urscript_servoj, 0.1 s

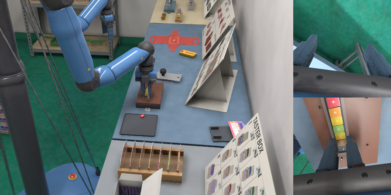R joints -21 6 94 0 -101 141, 451 -76 43, 0 0 -100, 86 -51 0, 20. L joints 34 16 99 0 -115 -34, 445 457 134, 0 0 -100, 0 100 0, 94. Torso joints 755. Base. Camera -133 -1442 965, 33 78 -54, 92 -40 -1
servoj([-0.3623, 0.1130, 1.6480, -0.0032, -1.7610, 2.4673]) # right
rq_move(199) # right
servoj([0.5849, 0.2731, 1.7260, -0.0001, -1.9993, -0.5848]) # left
rq_move(0) # left
set_torso([0.755])
set_base([0.000, 0.000, 0.0000])

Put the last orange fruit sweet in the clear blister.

servoj([-0.3617, 0.1074, 1.6921, -0.0036, -1.7993, 2.4316]) # right
rq_move(198) # right
servoj([0.5865, 0.2720, 1.7278, 0.0007, -1.9995, -0.5862]) # left
set_base([0.000, 0.000, 0.0001])
